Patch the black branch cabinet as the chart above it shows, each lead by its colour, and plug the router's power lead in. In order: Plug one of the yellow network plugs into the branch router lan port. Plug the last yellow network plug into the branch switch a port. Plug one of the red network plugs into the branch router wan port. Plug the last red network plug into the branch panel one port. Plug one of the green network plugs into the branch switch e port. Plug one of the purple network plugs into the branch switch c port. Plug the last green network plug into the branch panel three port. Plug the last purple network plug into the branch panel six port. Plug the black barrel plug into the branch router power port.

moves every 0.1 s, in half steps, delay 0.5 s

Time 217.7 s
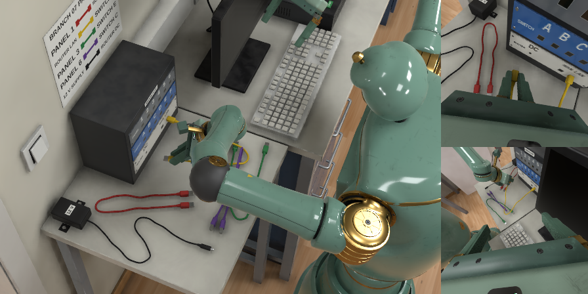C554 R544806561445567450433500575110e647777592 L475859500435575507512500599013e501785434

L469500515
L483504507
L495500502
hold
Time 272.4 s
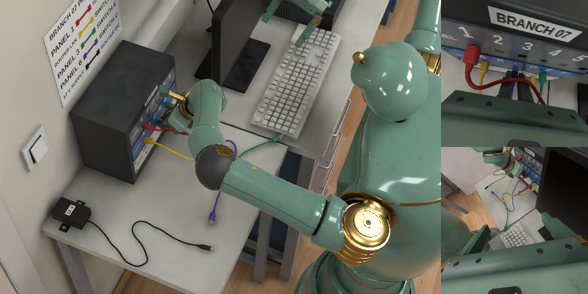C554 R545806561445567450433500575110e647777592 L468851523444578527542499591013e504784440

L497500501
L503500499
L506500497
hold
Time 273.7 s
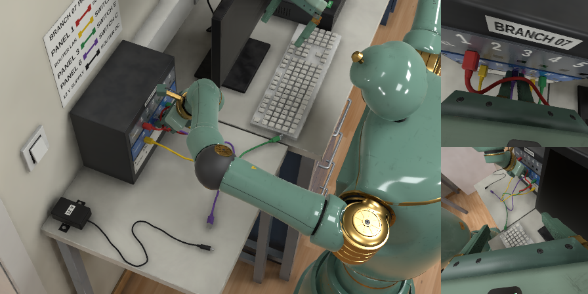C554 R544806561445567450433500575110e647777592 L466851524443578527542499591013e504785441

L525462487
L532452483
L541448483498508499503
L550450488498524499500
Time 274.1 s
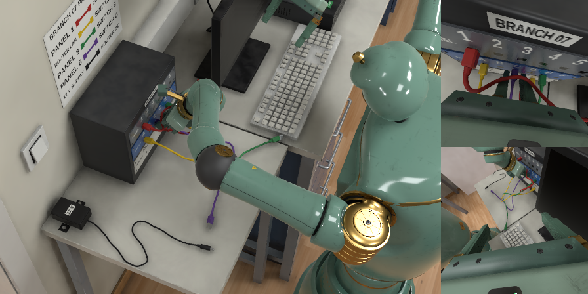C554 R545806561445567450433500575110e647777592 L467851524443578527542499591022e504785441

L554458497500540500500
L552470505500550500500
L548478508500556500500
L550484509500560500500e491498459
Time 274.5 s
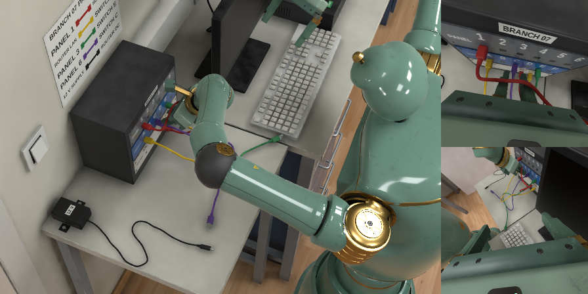C554 R545806561445567450433500575110e647777592 L473842521444578528543499590022e504778437

L553490508500560500500
L557494508500560500500
L561500506501560498500
L561504506503560499500
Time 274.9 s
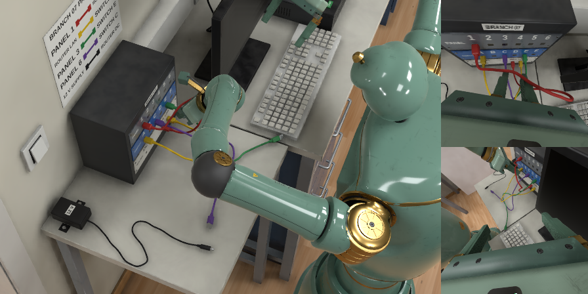C554 R545806561445567450433500575110e647777592 L484834521454577544569499573025e503772429

L562508504501560498500
L564512500501560498500
L565516501501560498500
L566520499500560500500
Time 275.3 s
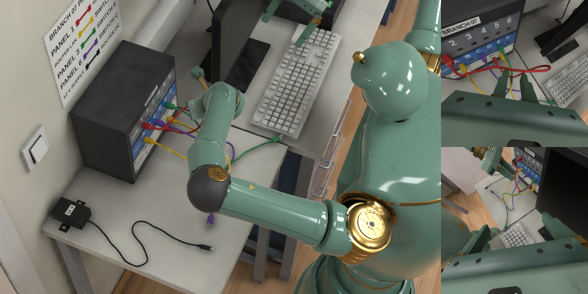C554 R545806561445567450433500575110e647777592 L495832522477577559593500535025e501773421

L566524499498560499500
L568526500499560497500
L566534499501560498500
L564546500500558500500
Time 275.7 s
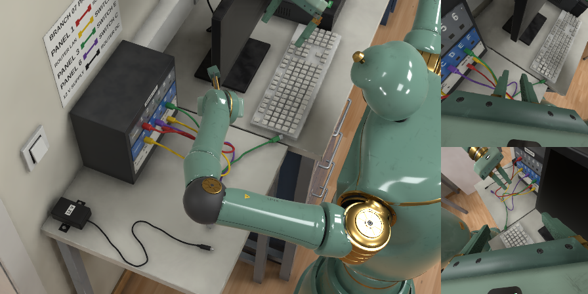C554 R545806561445567450433500575110e647777592 L509834523506577564600500491025e499778417

L558560502498554499500
L549580506499548497500
L538588509499538497500
L527586510500526500500
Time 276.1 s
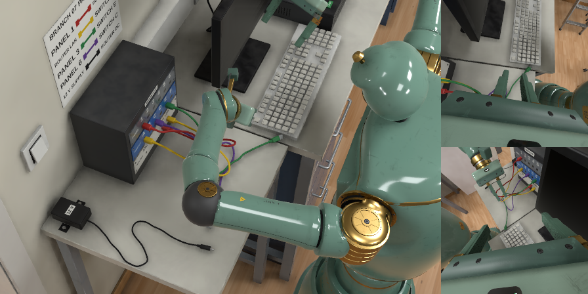C554 R545806561445567450433500575110e647777592 L523840523533577555586500448025e498787421

L515572506499516502500
L506552501
L503530499
L501512498
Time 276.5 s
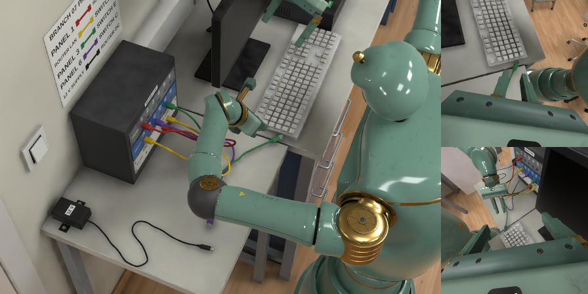C554 R545806561445567450433500575110e647777592 L535855525553576538560498420025e500799432

hold
hold
L507506504505498503500
L517514507512498507500
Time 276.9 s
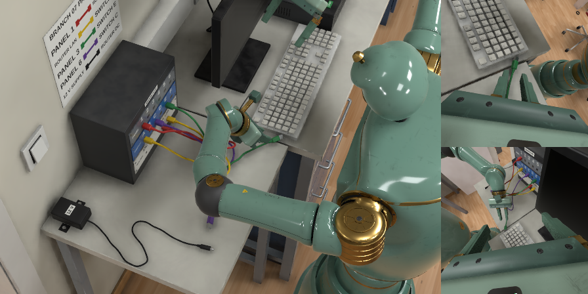C554 R545806561445567450433500575110e647777592 L538869526556577532551498414025e504809439

L525518509516496509500
L527520513518496510500
L526520512514498508500
L519520510509498505500
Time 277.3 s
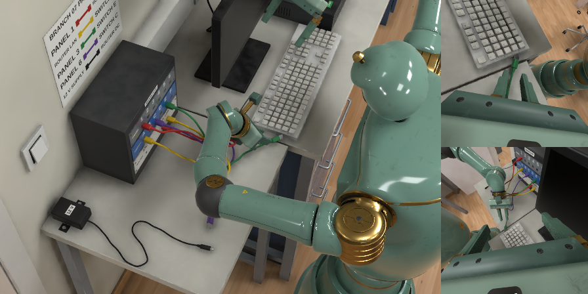C554 R545806561445567450433500575110e647777592 L538870526555577532552499414025e504810439

L515520510
L511518508
hold
L502502501
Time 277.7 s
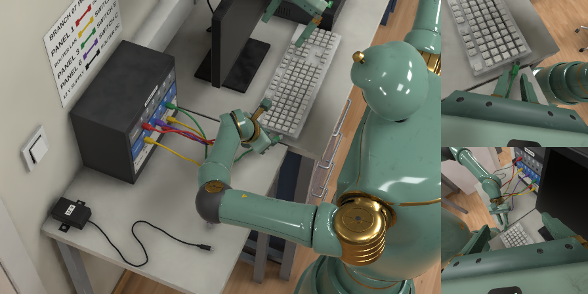C554 R545806561445567450433500575110e647777592 L543875529550576542553512416025e504813437

L502502501500500500475
hold
hold
hold
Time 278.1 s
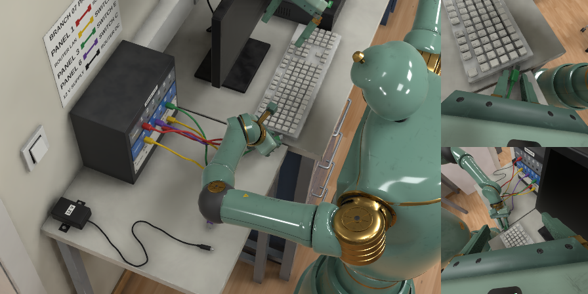C554 R545806561445567450433500575110e647777592 L546879531548576544554514417025e505816439

hold
hold
L501482498
L502460496
L500438496500494500500
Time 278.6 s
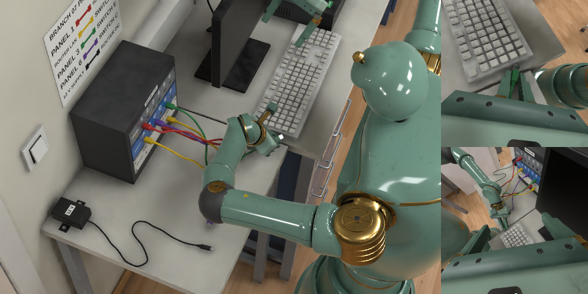C554 R545806561445567450433500575110e647777592 L546879531548575544554514417017e505816439

L495426497498486499500
L480422503495474497500
L467422510492460493500e488432489
L460428515493450492500
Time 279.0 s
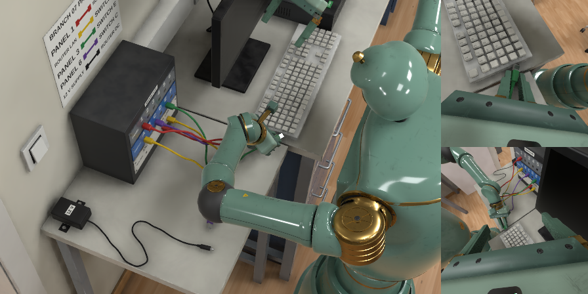C554 R544806561445567450433500575110e647777592 L546876531548576545554515417017e505815439

L456436517493446492500
L453442515494446490500
L450446512495446488500
L448450508495446488500
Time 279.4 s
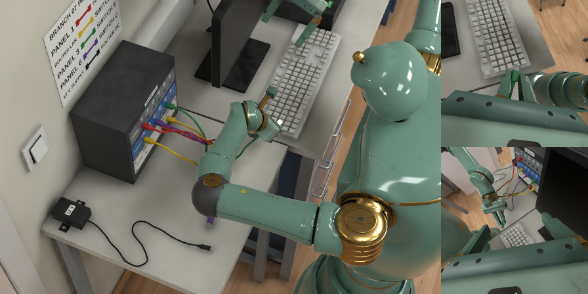C554 R545806561445567450433500575110e647777592 L543860531542576549566512426017e502804436

L445454504495446488500
L443458501498446487500
L441464495500446487500
L439468492500446487500
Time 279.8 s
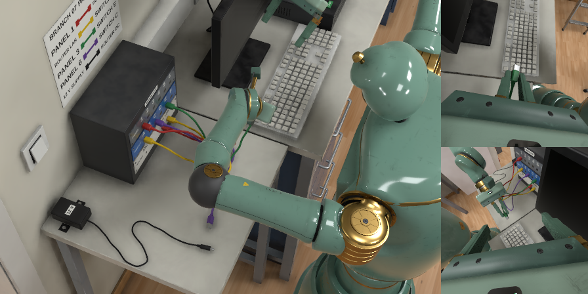C554 R545806561445567450433500575110e647777592 L533847534526576559591502458017e501791434

L436472488502446488500
L435476485503446486500
L437480482505448487500
L439484478507448488500
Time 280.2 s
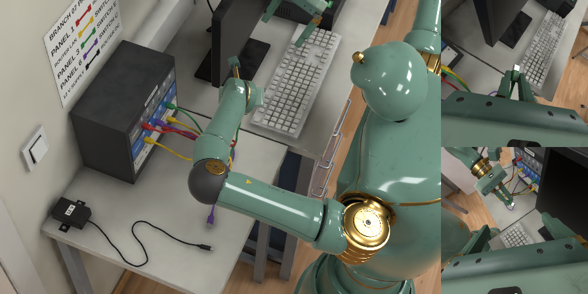C554 R545806561445567450433500575110e647777592 L521837535508576564600492497017e501782431

L441490475507446488500e500488484
L442494469507446488500
L444500465508448489500
L443508462509448491500
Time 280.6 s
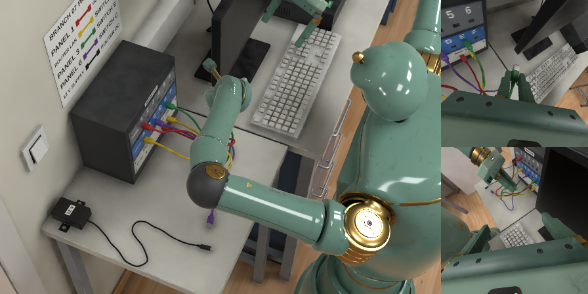C554 R545806561445567450433500575110e647777592 L507831532490575565591481537017e500779426

L438512464509448491500
L437520477508458493500
L439528492506470497500
L450528505503484499500
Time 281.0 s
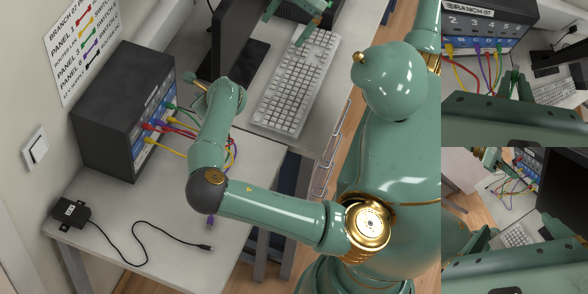C554 R545806561445567450433500575110e647777592 L494829526471573562567470568017e500777422

L466520509e500512513
L483510507
hold
hold
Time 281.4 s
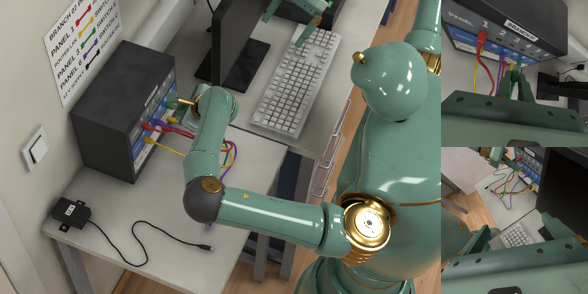C554 R545806561445567450433500575110e647777592 L480833520456572554539461584016e499780419

hold
L493496501496502503500
L484494505493502505500
L483496507494502503500
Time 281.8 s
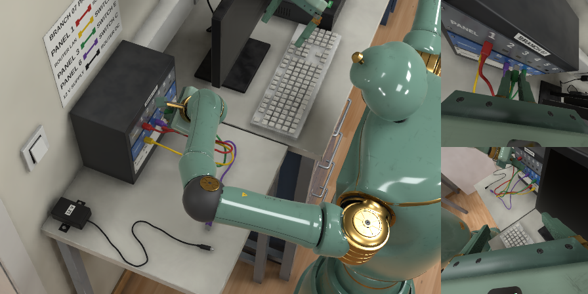C554 R544806561445567450433500575110e647777592 L473837521454572552535460585016e498784421

L483498507
L483498507
L485498508
L485498506
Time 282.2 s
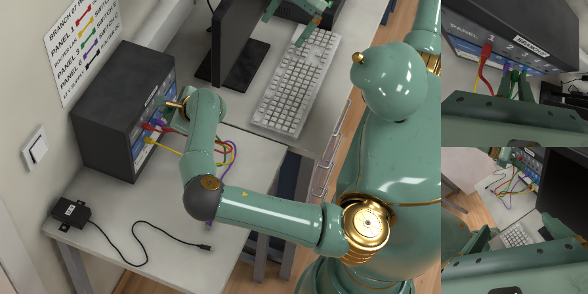C554 R545806561445567450433500575110e647777592 L472837521453572551536462585016e499783422

L484498505
L483498507
L480498507
L481498506
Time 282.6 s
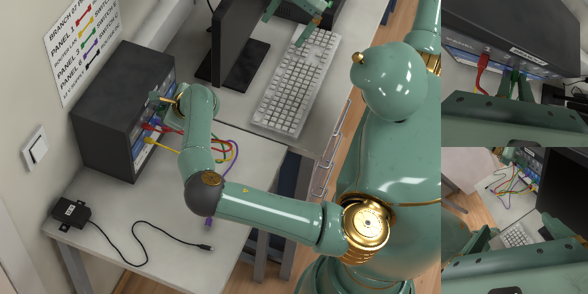C554 R545806561445567450433500575110e647777592 L468837523453573550537464586016e499783424

L486498504
L490498501
L496498500
L501498498
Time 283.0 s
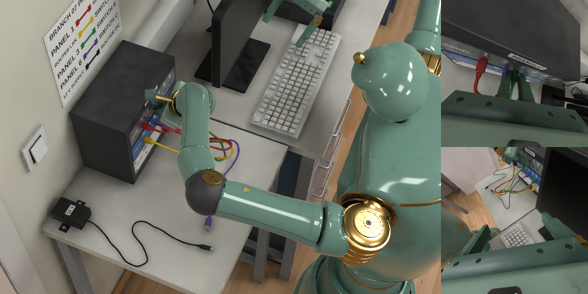C554 R545806561444567450433500575110e647777592 L466837524454573550537464586016e499784426

L505498496
hold
L505498496
hold
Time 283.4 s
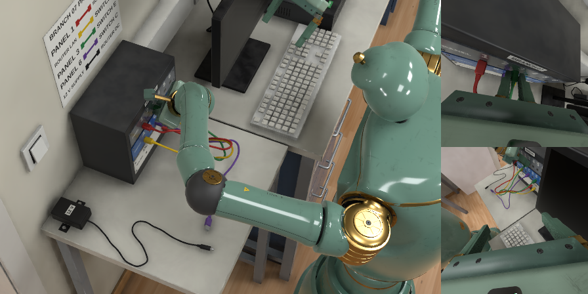C554 R545806561445567450433500575110e647777592 L466837524454573550537464586016e499785426

hold
L505498496500500500514
L505498496500500500506
hold
hold
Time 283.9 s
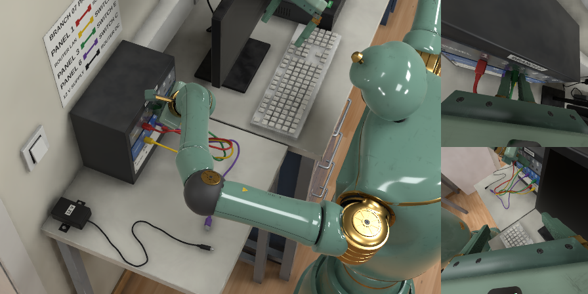C554 R544806561445567450433500575110e647777592 L466837524453572551537464586016e499784425

L507496495
L522488485
L536480476
L546476470e502470476
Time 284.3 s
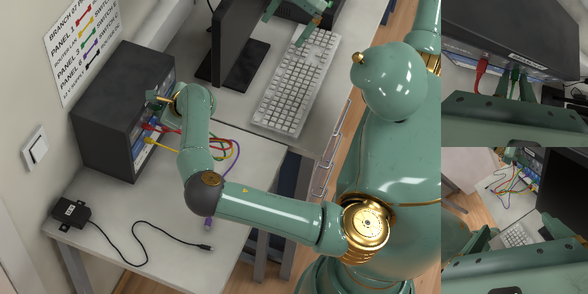C554 R545806561445567450433500575110e647777592 L466837523453572551537464586022e499784425

L552474467
L553472465498498499500
L552482455499488497500
L550496441500472496500
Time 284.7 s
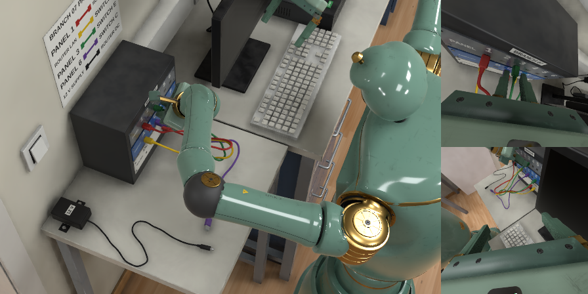C554 R544806561445567450433500575110e647777592 L470835521453572551537464586022e499783423

L544512435498458495500
L538526439498448495500e510476524
L532534445500444496500e510484537
L530536448500442496500e511490547
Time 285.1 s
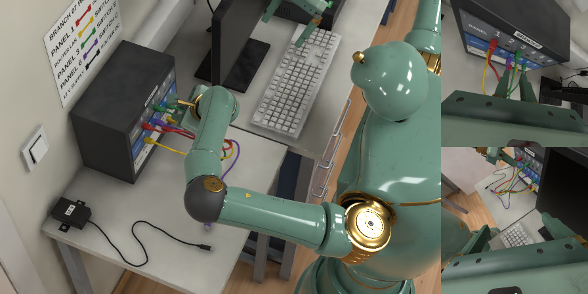C554 R545806561445567450433500575110e647777592 L481829514452572550536464586022e499777417

L530536448500440496500
L529536450501440498500
L531538451501440498500
L531542451501442498500
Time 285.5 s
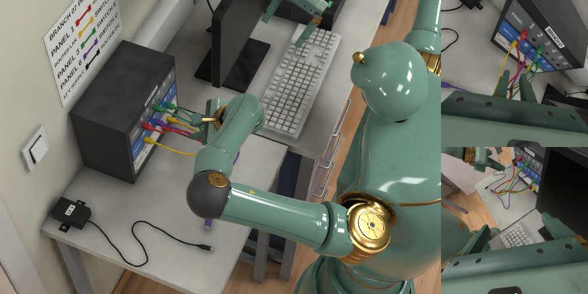C554 R545806561445567450433500575110e647777592 L490833501441574532505463593022e501772416

L528546452501442498500
L527550453501442498500
L526554457501444498500
L518558462501452498500
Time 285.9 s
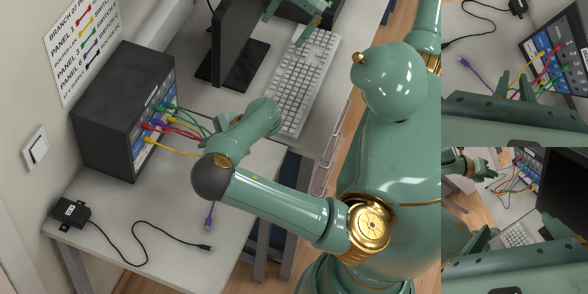C554 R545806561445567450433500575110e647777592 L496841490435576505464462585022e503771426

L513558468502460501500
L510554473502466501500
L507548479501472498500
L504540484501478498500
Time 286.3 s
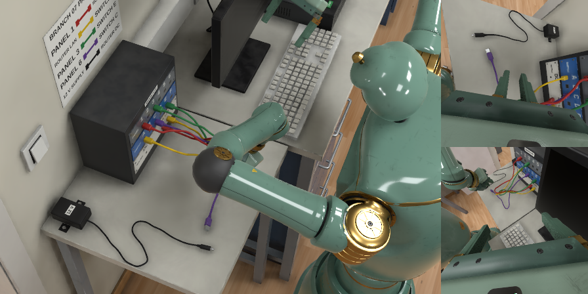C554 R545806561445567450433500575110e647777592 L503852480440577478430462561022e503777434

L501528489500486500500
L501512494500494500500
hold
hold
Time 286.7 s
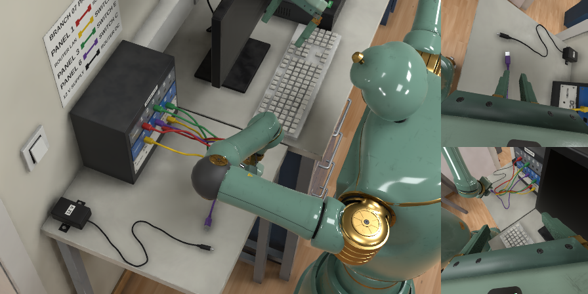C554 R545806561445567450433500575110e647777592 L505865473449577462415462537022e502789437

hold
L494508490
L487518477
L484524471
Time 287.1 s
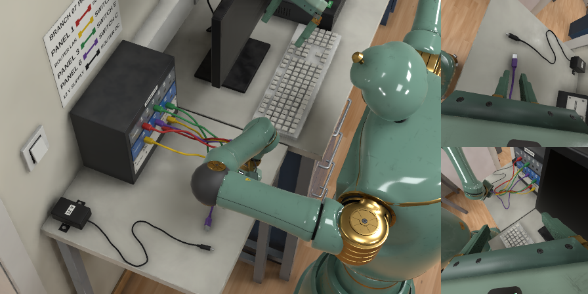C554 R545806561445567450433500575110e647777592 L505870471453577458412462529022e502794437

L484524471
L486522476
L488518484
L490516490
L491514491
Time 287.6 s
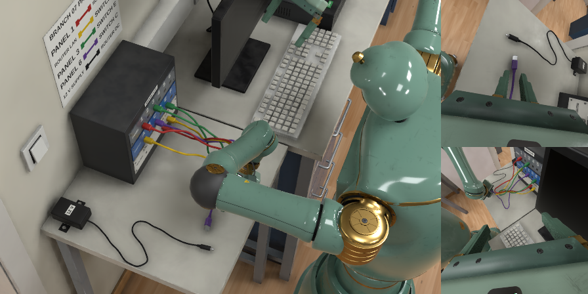C554 R545806561445567450433500575110e647777592 L504872469453578458412463529022e501795435

L496508495
hold
L500502500500500500478
hold
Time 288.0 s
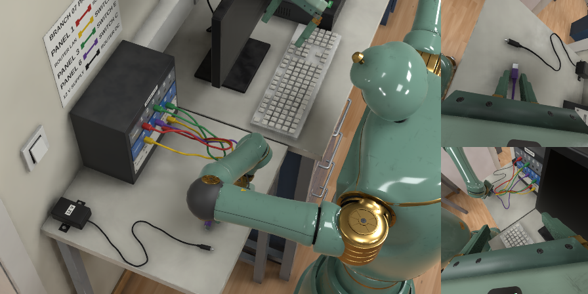C554 R545806561445567450433500575110e647777592 L501877464453578458412463529022e500798431

hold
hold
hold
hold
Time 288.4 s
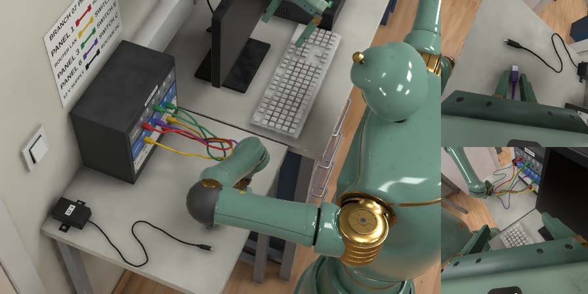C554 R545806561445567450433500575110e647777592 L500878463453578458412463529022e499800430

L508482498
L516462495
L524442497501504498500
L532430504499510497500
L541424520496524495500
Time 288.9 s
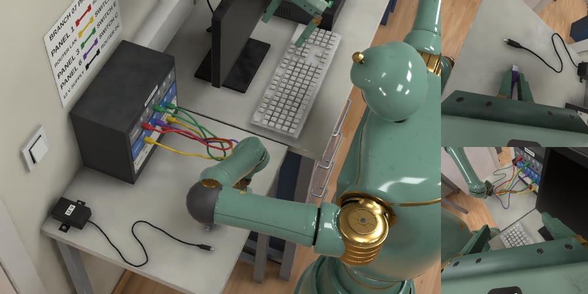C554 R545806561445567450433500575110e647777592 L499879463453578458412462529014e499800430

L548424537493538492500
L553426549491546491500
L552430555490550490500
L544438562490552490500
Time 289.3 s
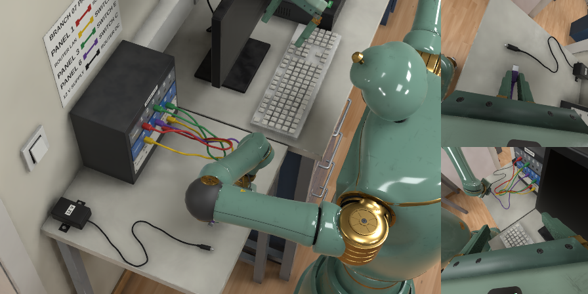C554 R544806561445567450433500575110e647777592 L503871463453578459412463530014e499794429

L535444569490554490500
L529450577490554493500
L524454581489552494500
L516460584489554494500
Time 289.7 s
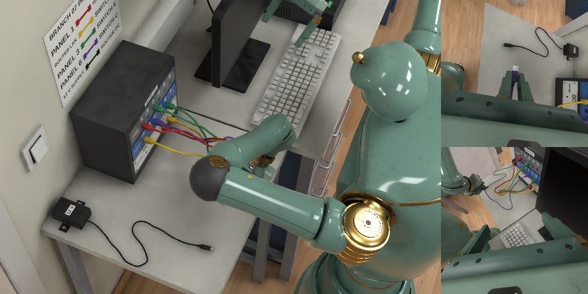C554 R545806561445567450433500575110e647777592 L513855470447579469422469554014e502781434

L507464588491554495500
L491468593490554497500
L474472595489552499500
L453480591491548500500
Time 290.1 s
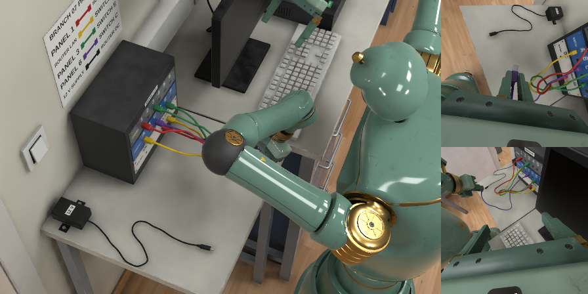C554 R544806561445567450433500575110e647777592 L521842485443581485448479583014e509771442

L438488585494542499500
L426494578496536500500
L420498573496532500500
L417500569495530502500
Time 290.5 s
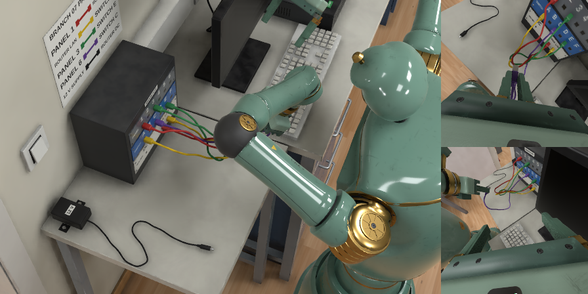C554 R545806561445567450433500575110e647777592 L522834504444583501485489598014e514765448

L419502565496526503500
L428512554499520502500
L437522541499514502500
L449526527499508502500
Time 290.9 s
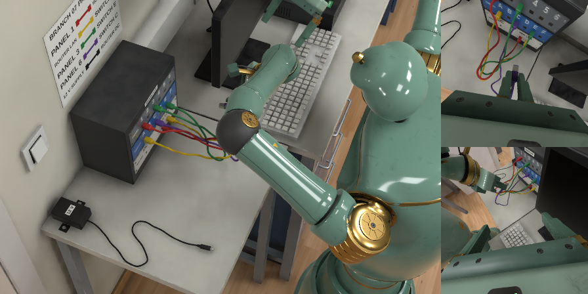C554 R545806561445567450433500575110e647777592 L510831523447584513517496598014e515768450

L465524515
L481514506
hold
hold
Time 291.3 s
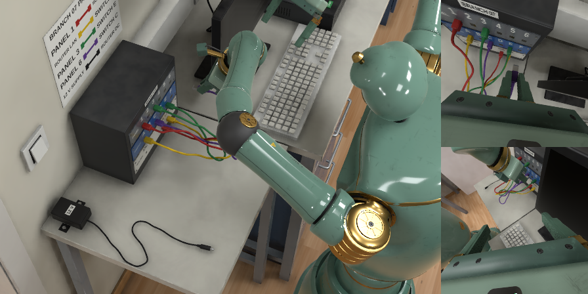C554 R545806561445567450433500575110e647777592 L493832538450584520536499593013e515775455

hold
hold
hold
L501500498
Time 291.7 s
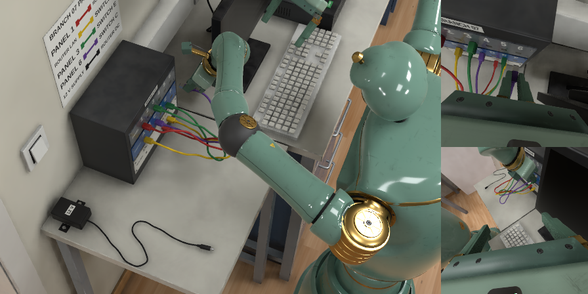C554 R544806561445567450433500575110e647777592 L485836542450584521540500592013e516781459

hold
L497500501
L488498505502502496500
L482498508505504496500
L477498508
L477498508
L482498508
L485498508500500500500
